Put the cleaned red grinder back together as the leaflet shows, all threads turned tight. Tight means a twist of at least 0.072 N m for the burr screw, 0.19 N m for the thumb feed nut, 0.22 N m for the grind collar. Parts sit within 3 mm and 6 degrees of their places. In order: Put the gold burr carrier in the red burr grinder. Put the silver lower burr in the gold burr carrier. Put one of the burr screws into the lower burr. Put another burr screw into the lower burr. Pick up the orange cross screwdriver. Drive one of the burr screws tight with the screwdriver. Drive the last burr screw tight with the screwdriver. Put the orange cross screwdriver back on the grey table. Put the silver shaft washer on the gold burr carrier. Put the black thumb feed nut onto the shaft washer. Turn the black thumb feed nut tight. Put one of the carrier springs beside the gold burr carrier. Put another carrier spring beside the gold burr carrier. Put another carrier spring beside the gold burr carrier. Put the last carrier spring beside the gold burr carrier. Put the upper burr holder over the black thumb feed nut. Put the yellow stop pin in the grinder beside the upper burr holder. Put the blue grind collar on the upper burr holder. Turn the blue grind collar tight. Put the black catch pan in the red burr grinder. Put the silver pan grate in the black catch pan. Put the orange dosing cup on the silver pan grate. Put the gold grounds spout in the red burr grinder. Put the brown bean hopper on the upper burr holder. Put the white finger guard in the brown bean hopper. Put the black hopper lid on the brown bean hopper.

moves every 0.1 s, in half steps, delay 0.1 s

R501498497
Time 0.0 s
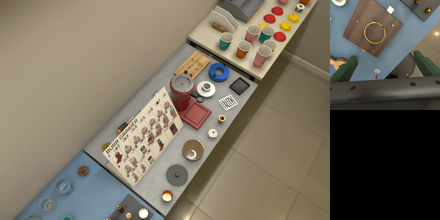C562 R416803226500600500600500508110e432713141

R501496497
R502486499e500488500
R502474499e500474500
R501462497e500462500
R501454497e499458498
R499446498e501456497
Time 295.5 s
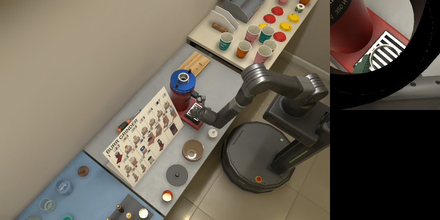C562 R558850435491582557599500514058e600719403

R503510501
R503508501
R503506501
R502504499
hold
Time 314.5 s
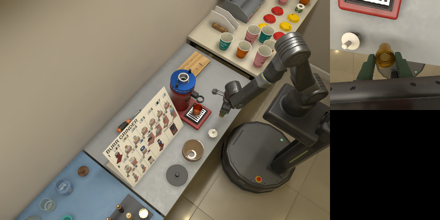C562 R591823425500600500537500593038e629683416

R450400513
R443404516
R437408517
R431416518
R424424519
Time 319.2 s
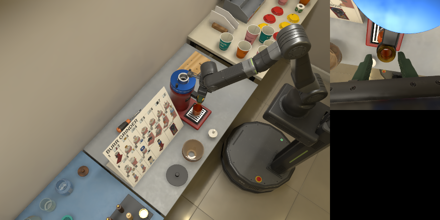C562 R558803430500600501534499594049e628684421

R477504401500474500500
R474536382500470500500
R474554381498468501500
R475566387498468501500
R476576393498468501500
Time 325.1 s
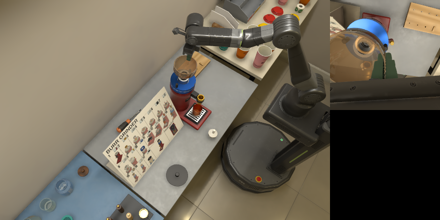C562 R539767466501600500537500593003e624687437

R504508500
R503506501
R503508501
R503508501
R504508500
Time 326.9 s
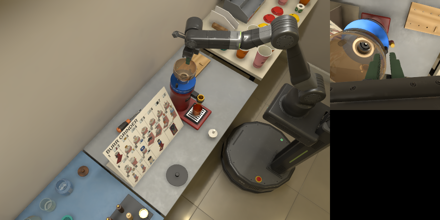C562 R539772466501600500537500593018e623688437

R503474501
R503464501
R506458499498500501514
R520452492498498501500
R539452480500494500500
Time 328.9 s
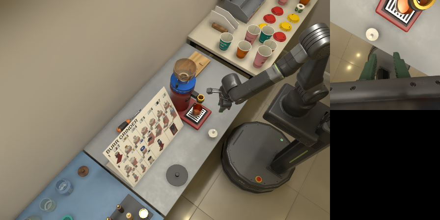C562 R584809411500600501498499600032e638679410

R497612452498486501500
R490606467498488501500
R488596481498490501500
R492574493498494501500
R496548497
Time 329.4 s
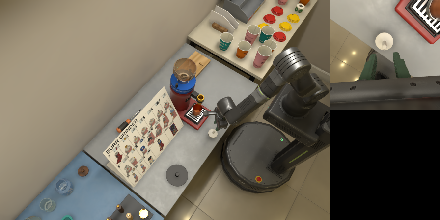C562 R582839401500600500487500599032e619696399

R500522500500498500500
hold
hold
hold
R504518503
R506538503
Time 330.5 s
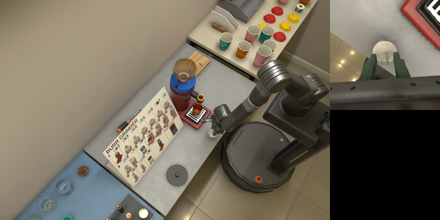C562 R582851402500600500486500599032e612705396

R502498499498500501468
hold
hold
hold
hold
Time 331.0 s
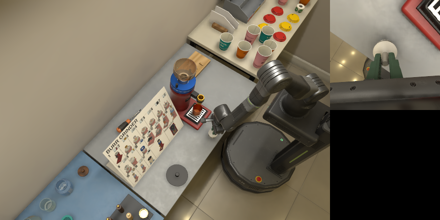C562 R582851402500600500486500599013e612705396

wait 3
R501476502
R501448502
R502414504500502500500
R500392504502504499500
R496374509502506499500
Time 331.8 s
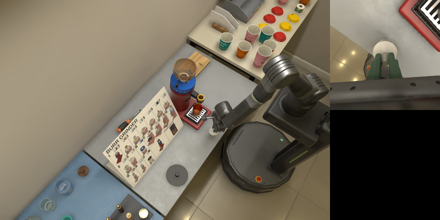C562 R582835402500600500487500599013e622693401

R490368512500506500500
R484366517500506500500
R481366524500506500500
R476368528500506500500
R470372534500508500500
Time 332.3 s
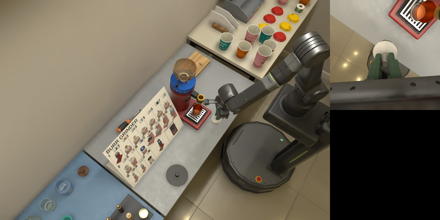C562 R578803406499600500492500600013e643675412

R464376539500508500500
R458378545502508499500
R453382552502508499500
R447388557500508500500
R441394565500508500500
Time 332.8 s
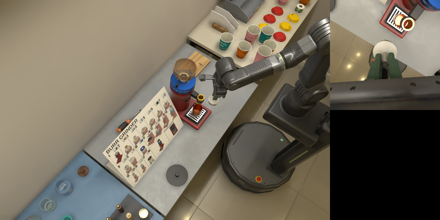C562 R565767419500600500500500600013e650671420

R437402569500508500500
R431412575500508500500
R426424579500508500500
R422442584500508500500
R423464586500508500500
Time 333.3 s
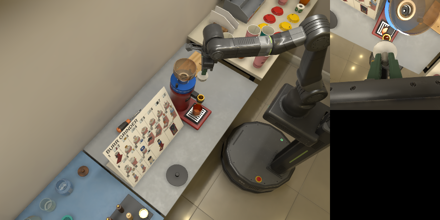C562 R546745439500600500507500600013e638677426

R428504578500506500500
R440544566501506502500
R466568538
R491576514
R503578501
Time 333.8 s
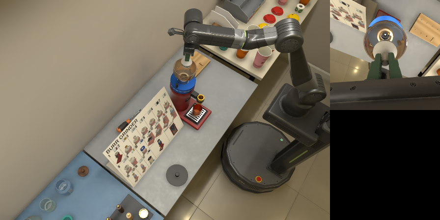C562 R533753453500600500512500599013e624687432

R502576499500500500500
R502566499
R503550501
R504524500
hold
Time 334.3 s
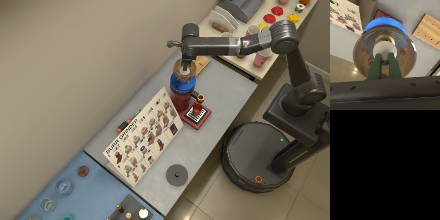C562 R533771453500600500512500599013e621689432

hold
hold
hold
R503502501
R503506501
R503508501
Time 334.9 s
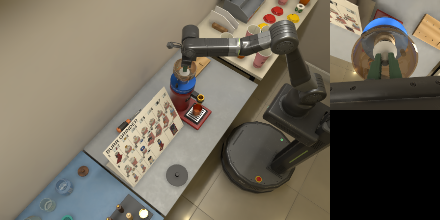C562 R533771453500600500512500599013e621689432

R503508501
R504508500
R504508500
R503506501
R503506501
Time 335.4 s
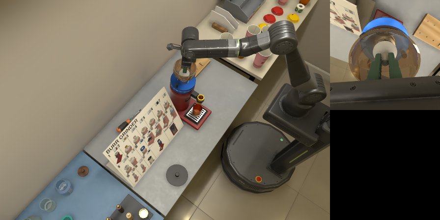C562 R534774453500600500512500599013e620690432

R503506501
hold
hold
R504498500
hold
hold
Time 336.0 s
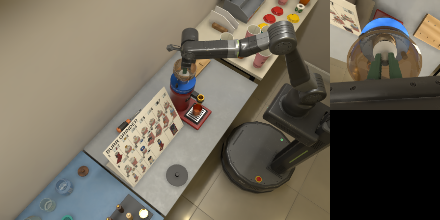C562 R534775453500600500512500599013e620690432

R502498499500500500513
hold
hold
hold
R503496501
R503480501
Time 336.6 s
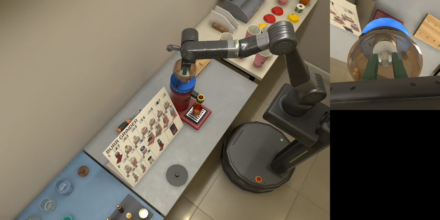C562 R533775452500600500512500599026e620690432

R504462500
R504446500
R504440498500500500514
R502438486500498500500
R500440466500494500500
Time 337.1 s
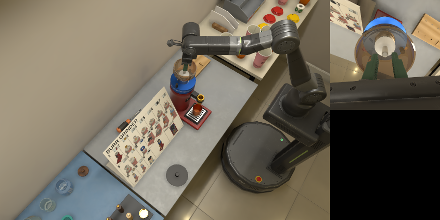C562 R533762451500600500511500599038e623688431

R500464430500492500500
R498494397500490500500
R496522380500488500500
R497540382500488500500
R498556388500488500500
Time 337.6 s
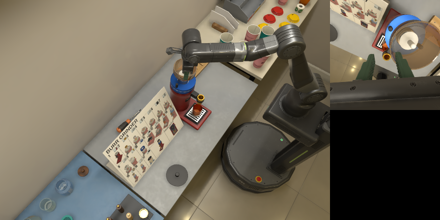C562 R532761428500600500503500600040e623687420

R497564391498486501500
R498568393498486501500
R497572395500488500500
R496574398500488500500
R498578402498486501500
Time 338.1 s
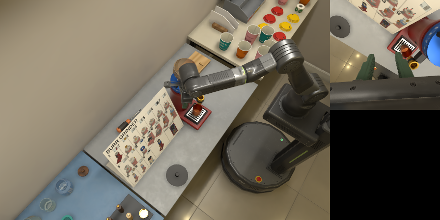C562 R530781397501600501490500599040e618694406

R499580403498486501500
R497582404498488501500
R497584404498488501500
R497584409501486502500
R498586411501486502500
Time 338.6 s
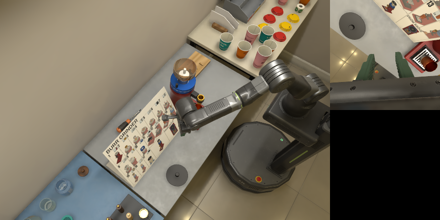C562 R529804371500600500477500597040e612708391

R498590411498488501500
R498594415498488501500
R497596420498488501500
R497600425498488501500
R499602433498490501500
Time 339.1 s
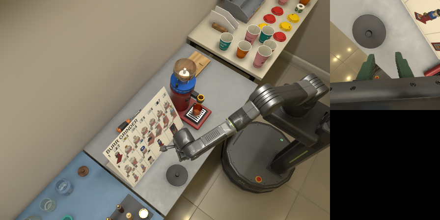C562 R528827351500600500467500595040e606729376

R500602448501492502500
R500594466501492502500
R501572484498494501500
R500546496
R500520500
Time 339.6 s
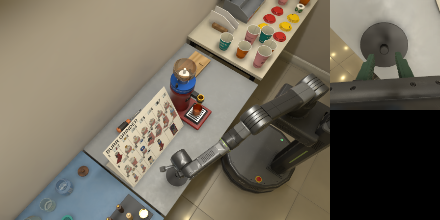C562 R527852340500600500461500592040e603747370

R503506501
hold
hold
R504514500
R505532502
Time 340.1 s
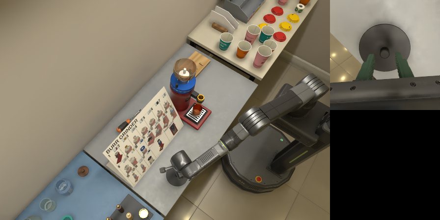C562 R528855340500600500461500592040e603749370

R504536500
R503526501
R503514501
hold
hold
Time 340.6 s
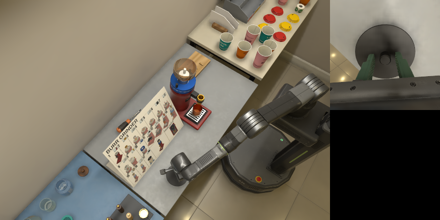C562 R528860340500600500461500592040e602753369

R501498502500500500460
hold
R503498501
hold
hold
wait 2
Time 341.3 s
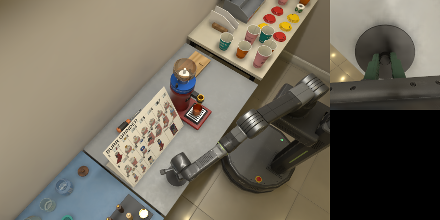C562 R528860340500600500461500592021e602753369

hold
R501474502
R501448502
R503416505500502500500
R505396513500506500500
R503376523500508500500
R503372537500508500500
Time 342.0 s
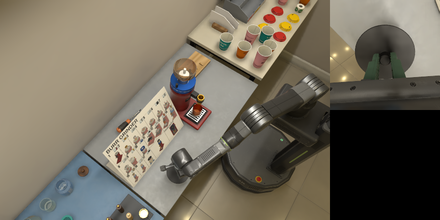C562 R528838343500600500464500593021e605736373

R505374547500510500500
R506378558502512499500
R506382567502512499500
R505388574500512500500
R505392583500512500500
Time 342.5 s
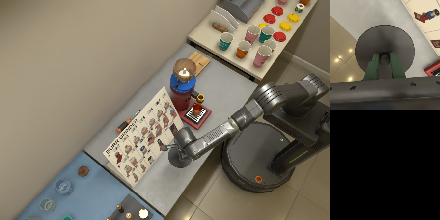C562 R529809356499600500473500596021e612712385

R507396587502512499500
R507400591502512499500
R506404594500512500500
R506408598499512498500
R506412603500512500500
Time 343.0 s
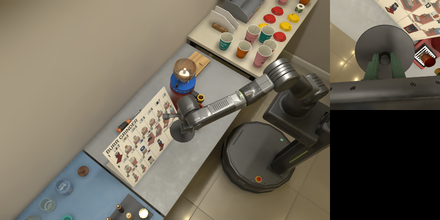C562 R530783380499600500484500599021e618696400

R507416605502514499500
R509420608502514499500
R508426611500512500500
R509430615500512500500
R509436620502512499500
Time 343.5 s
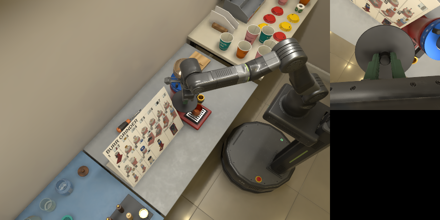C562 R532760412500600500497500600021e624688414

R508444622502512499500
R509460624500512500500
R510474626500512500500
R509504615500512500500
R507530596501510502500
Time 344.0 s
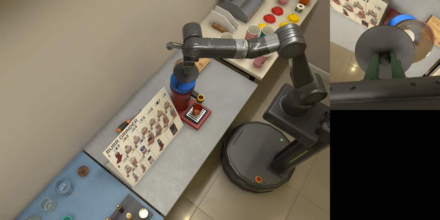C562 R533752445500600499508501600021e624686428

R505544556503506501500
R505540522502504499500
R504524503
hold
hold
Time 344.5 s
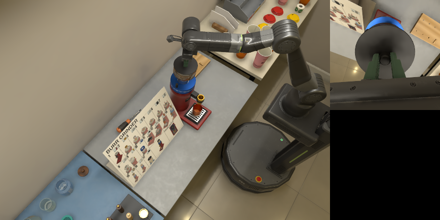C562 R533760453501600500512500599021e622688431

hold
hold
R503502501
R503506501
R503510501
R504508500
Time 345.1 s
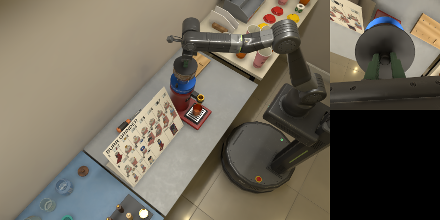C562 R533762453501600500512500599021e622688431

R504508500
R504508500
R503506501
R502502499
R503500501
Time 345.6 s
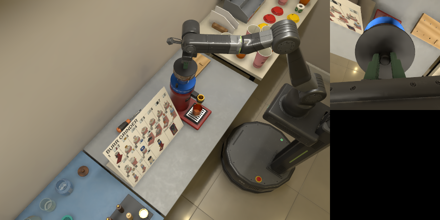C562 R533764453501600500512500599021e622688431

hold
hold
hold
R502498499500500500511
hold
hold
